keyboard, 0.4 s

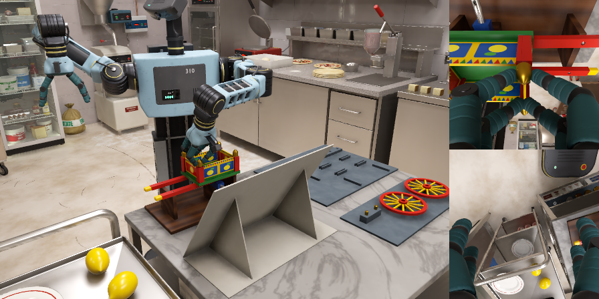R -509 281 1164, 0 100 0, 96 0 28, 112, tips 19 -66 131, 19 66 131, -19 66 131, -19 -66 131. L -96 450 1071, -23 90 36, -83 1 -56, 12, tips 18 14 130, 19 -14 131, -19 -6 128, -19 5 128. Base. Camera 645, -1 37 93, 100 2 0

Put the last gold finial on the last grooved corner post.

L> z4 thumb 0 15 4 index 0 -22 8 middle 0 -13 5 ring 0 13 5
